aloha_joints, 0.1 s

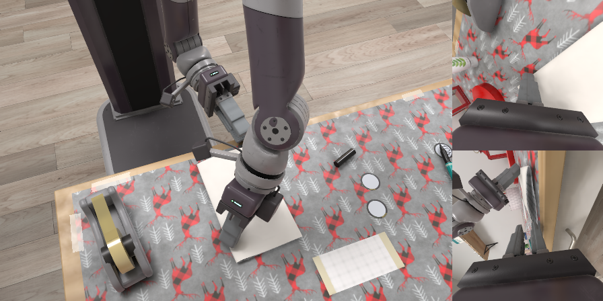R joints -61 74 27 81 48 -80 -90, 435 152 29, 96 22 -18, -17 -5 -98, 18. L joints -4 63 21 61 57 26 -9, 613 67 16, 30 -39 -87, -53 69 -49, 0. Torso joints 685. Camera 770 -2 573, -48 18 -86, 33 95 1
[-0.071, 1.100, 0.363, 1.065, 1.002, 0.456, -0.163, 0.00, -1.066, 1.283, 0.466, 1.411, 0.836, -1.405, -1.564, 0.19, 0.685]

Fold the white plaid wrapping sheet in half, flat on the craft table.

[-0.072, 1.107, 0.360, 1.062, 0.999, 0.455, -0.158, 0.00, -1.064, 1.284, 0.464, 1.411, 0.835, -1.404, -1.565, 0.19, 0.684]
